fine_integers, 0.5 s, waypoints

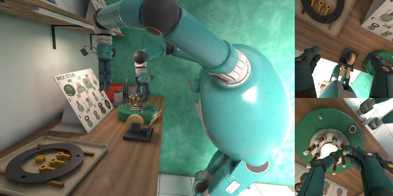R 450 -52 121, -10 2 -99, -83 55 10, 1, tips 0 -10 146, 12 10 148, -12 6 146. L 504 292 259, 1 0 -100, 50 -87 1, 118, tips 0 68 146, 12 -67 147, -12 -67 147. Base. Camera 148 945 386, 26 -94 -24, -96 -27 4
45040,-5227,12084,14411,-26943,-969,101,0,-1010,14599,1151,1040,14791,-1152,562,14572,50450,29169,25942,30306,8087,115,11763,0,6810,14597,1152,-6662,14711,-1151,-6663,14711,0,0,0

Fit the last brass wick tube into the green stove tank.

45057,-5219,12084,14409,-26942,-970,1538,0,-1717,14573,1151,1677,14714,-1151,1508,14664,52684,31768,23365,30857,6163,293,8404,0,5374,14554,1152,-4452,14657,-1151,-4452,14657,-34,-7,3
